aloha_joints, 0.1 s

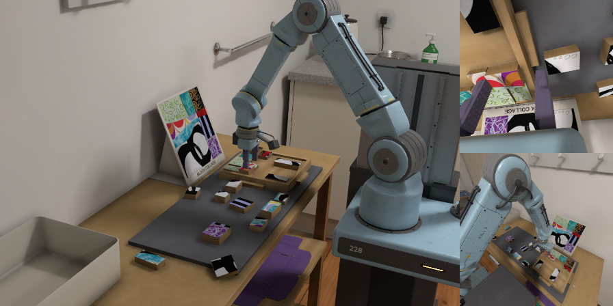R joints 106 35 4 118 -14 32 -15, -37 -437 89, 0 0 -100, 100 -1 0, 57. Torso joints 545. Camera 1424 166 757, -85 -38 -37, -42 91 3
[1.847, 0.603, 0.078, 2.055, -0.244, 0.558, -0.259, 0.80, 0.545]

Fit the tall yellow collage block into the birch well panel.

[1.740, 0.536, 0.057, 2.207, -0.200, 0.458, -0.137, 1.00, 0.545]
